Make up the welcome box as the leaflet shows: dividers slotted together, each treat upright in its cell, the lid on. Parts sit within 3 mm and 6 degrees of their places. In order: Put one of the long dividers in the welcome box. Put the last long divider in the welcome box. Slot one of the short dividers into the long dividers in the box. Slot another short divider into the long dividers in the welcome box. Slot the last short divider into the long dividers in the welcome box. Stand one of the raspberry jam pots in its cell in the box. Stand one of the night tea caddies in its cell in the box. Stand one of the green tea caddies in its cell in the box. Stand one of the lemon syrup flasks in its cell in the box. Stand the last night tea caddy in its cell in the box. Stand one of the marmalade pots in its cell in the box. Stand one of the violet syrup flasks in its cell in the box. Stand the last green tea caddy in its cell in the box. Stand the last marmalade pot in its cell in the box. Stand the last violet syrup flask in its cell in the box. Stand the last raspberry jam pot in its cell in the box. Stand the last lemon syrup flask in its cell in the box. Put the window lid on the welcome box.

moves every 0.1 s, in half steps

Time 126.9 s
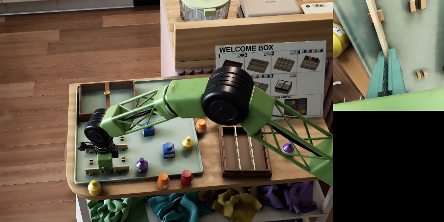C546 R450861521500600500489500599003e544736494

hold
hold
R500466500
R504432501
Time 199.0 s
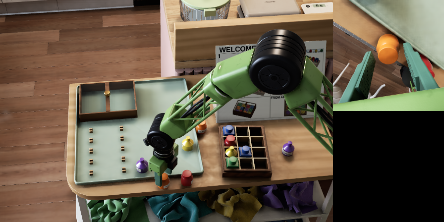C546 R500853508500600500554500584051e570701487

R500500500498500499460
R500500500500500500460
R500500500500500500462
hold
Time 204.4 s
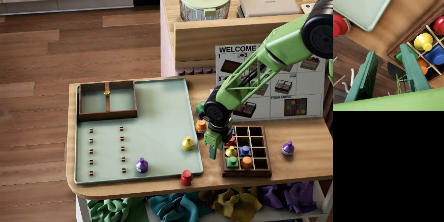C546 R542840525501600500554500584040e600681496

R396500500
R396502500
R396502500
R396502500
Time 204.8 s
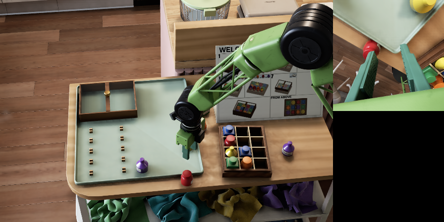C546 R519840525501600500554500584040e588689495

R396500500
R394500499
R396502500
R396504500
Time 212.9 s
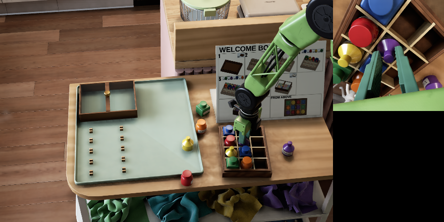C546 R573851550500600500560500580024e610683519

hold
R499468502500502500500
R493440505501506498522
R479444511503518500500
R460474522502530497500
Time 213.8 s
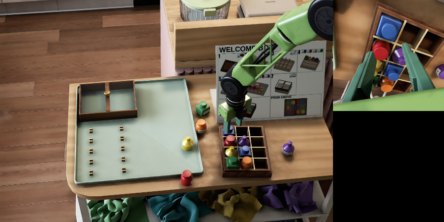C546 R562841556503600503581496558046e609682515

R456502527507538498500
R456502527507538498500
R459498526506538499500
R461500530507536501500
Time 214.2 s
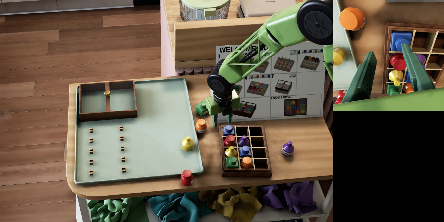C546 R552841563506600506596492529046e604686517

R464502533508536499500
R466500534508538499500
R468500534508538499500
R470500535507536501500
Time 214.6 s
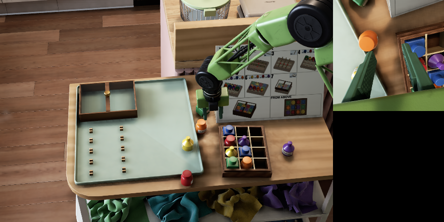C546 R544841570510599510600490500046e598690519

R473498537509536502500
R478500541510536500500
R481502544510536500500
R486500547512536501500
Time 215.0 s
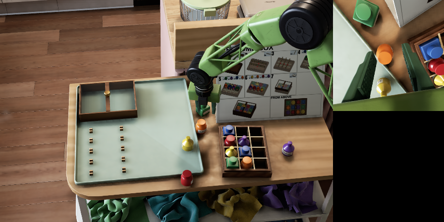C546 R539841579512598513596492473046e595695523

R492498549512536501500
R493500551512536501500
R495506555512536501500
R498508552512534501500
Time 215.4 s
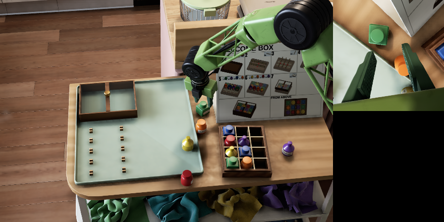C546 R538841590516597518585496447046e593699528

R501522544510530500500
R504532534509522502500
R502524520506512502500
hold
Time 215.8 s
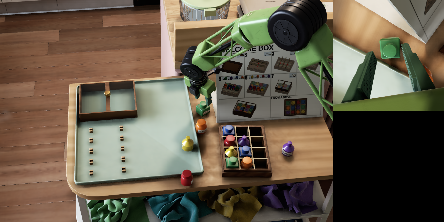C546 R538846597518596520575500434046e590704532

R500500500
hold
R500502500
R500516500
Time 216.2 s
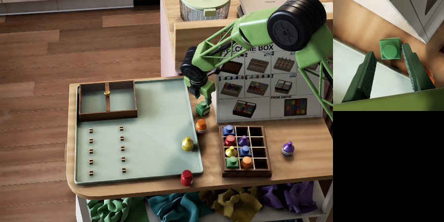C546 R538847597518596521575500434046e590704532

R501530498
R500534500
R500524500
R500514500
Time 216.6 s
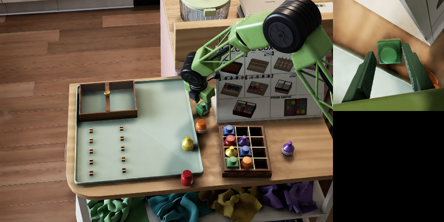C546 R538853597518596521575500434046e588707534

hold
hold
R500500500500500500460
R500500500500500500460
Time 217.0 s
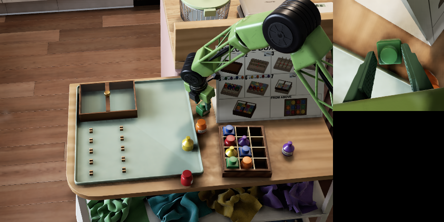C546 R538853597518596521575500434042e588708534

R500500500500500500460
R500502500500500500465
hold
hold
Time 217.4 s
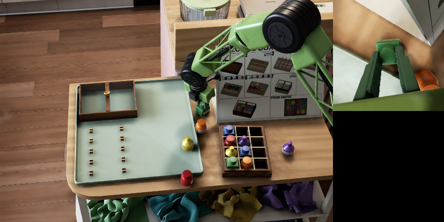C546 R538853597518596521575500434025e588708534

hold
hold
R498470499
R498436496498498499500
R500410487500496500500
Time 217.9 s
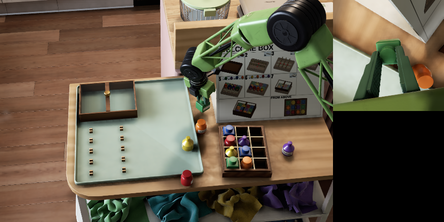C546 R538844597518596521576500434025e590704532

R503412477500490500500
R510434455500480500500
R517460437498472499500
R520484429498468499500
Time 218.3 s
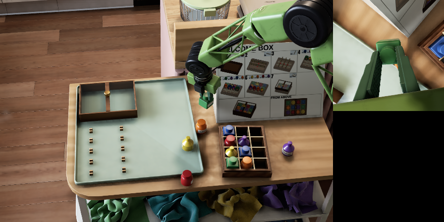C546 R540832586514596523585500448025e597693522

R525496433500466500500
R530500439500466500500
R536498444498466499500
R543500452498466499500
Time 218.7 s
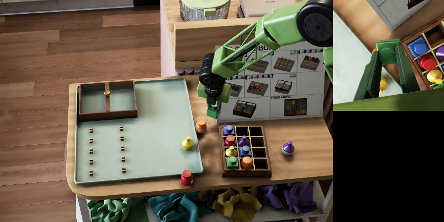C546 R547832573508596526596500471025e603685513

R552500460500466500500
R559498467499466502500
R565498475498466499500
R570502482498466499500
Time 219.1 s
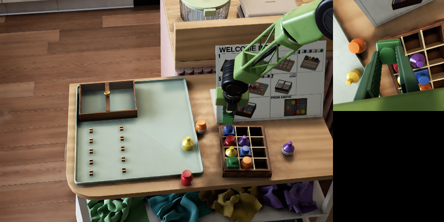C546 R560832567501596527600500497025e612678509

R571504484500468500500
R563510488502472501500
R547516489500480500500
R525514494498488499500
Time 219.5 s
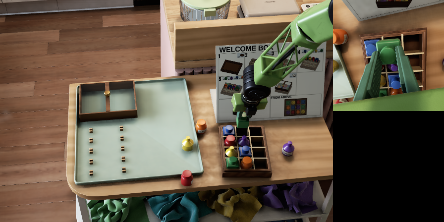C546 R572834564496596527599500515025e620674509

R510504497
hold
R500500500
R500504500
R500522500
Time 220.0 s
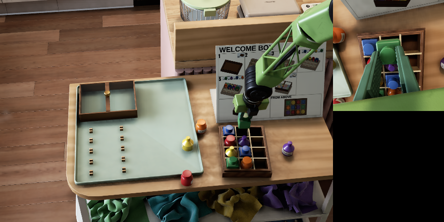C546 R573835564496596527599500516025e620674510

R498542499
R499548502503500500500
R500544500
R501538498
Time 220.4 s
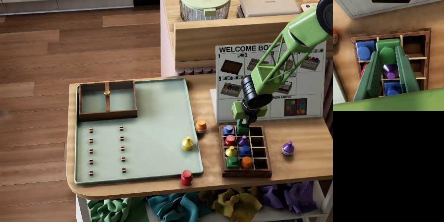C546 R573844564496596528599500516025e614679514

R500536500
R500530500
R500522500
R500512500
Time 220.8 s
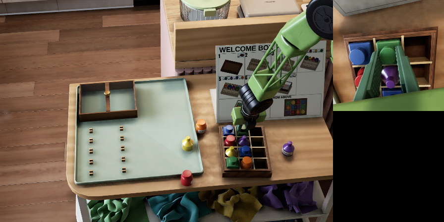C546 R573851564496596528599500516025e610683518

R500504500500500500514
R500500500500500500509
hold
hold
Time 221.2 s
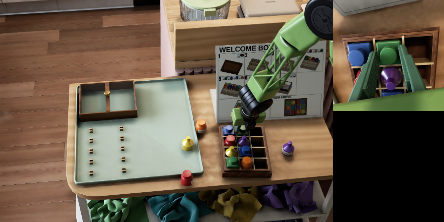C546 R573851564496596528599500516034e609683518

hold
hold
R501496498496500499500
R501490498491500498500
R501488498490500500500
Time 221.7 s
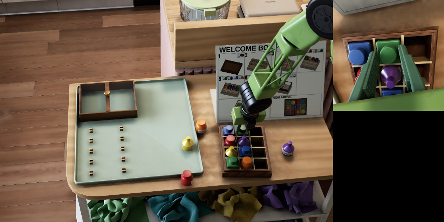C546 R573850564496597526599499516034e610683518

R501488496491500498500
R501488496491500498500
R500486497488500499500
R497482500484500498500
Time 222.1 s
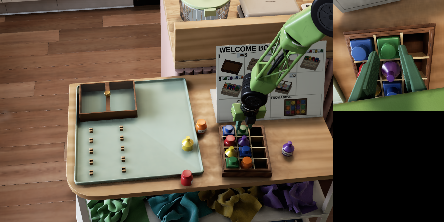C546 R573848563497598519599500516034e613681518

R494480498482498496500
R491478495482498496500
R473478499482492496516
R436482511484484498500
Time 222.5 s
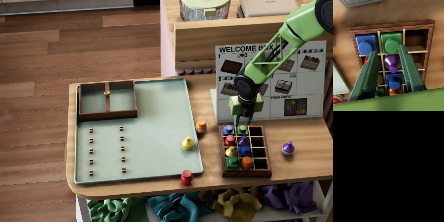C546 R570842563500600505598499519034e615681519

R407490521488476499500
R397496528496472499500
R395500530500472500500
R395508530500474500500
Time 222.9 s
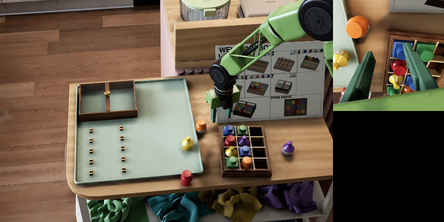C546 R549841568500600500593500537050e605688522

R408518527500478500500
R440532519502484501500
R470532509
R489518504500496503500
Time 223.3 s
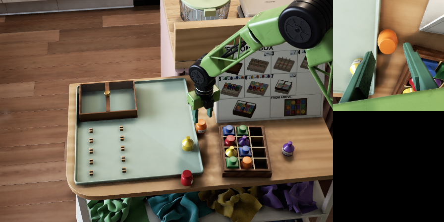C546 R535846572501600500588499548050e595696525

hold
R501500498500500500500
hold
R500500500
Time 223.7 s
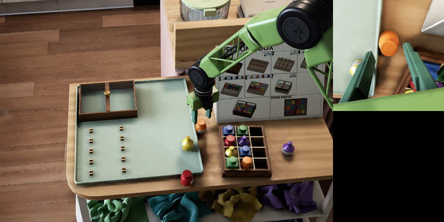C546 R534847572500600500587500549050e594697525

R502506501
R502522501
R500532500
R500530500
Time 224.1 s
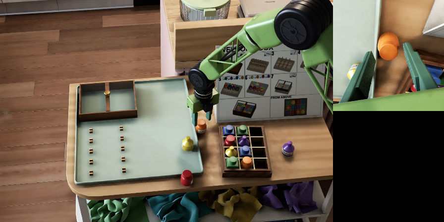C546 R535851572500600500587500549050e593699527

R501520498
hold
R500502500
R500500500500500500460
